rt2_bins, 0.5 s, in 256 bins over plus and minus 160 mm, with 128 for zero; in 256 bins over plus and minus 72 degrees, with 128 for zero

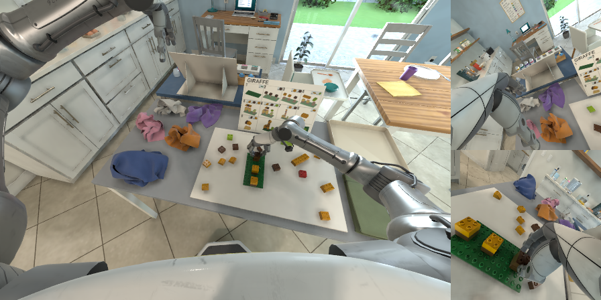R 581 -198 63, 0 0 -100, 27 96 0, 26, tips 15 30 134, 26 72 135, 7 72 135, -11 47 60. L 688 140 515, 0 0 -100, -100 0 0, 104, tips 9 10 133, 25 -112 135, 6 -113 135, -11 -113 131. Base. Camera 130 -5 724, 59 -4 -81, -6 -100 0

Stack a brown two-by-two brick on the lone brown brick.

0 128 128 120 128 128 128 228 127 128 128 128 128 128 128 128 128 128 128 128 128 128 128 128 128 128 0 128 128 128 128 128 128 128 128 128 128 128 128 128 128 128
